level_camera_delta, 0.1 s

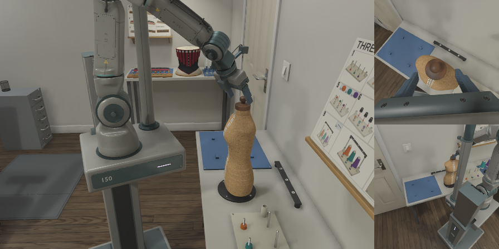R 181 325 924, 43 84 32, 60 0 -80, 80. Base. Camera 740, -1 42 91, 100 2 0

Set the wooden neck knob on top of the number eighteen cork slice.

R484466472500500500500 B500500500
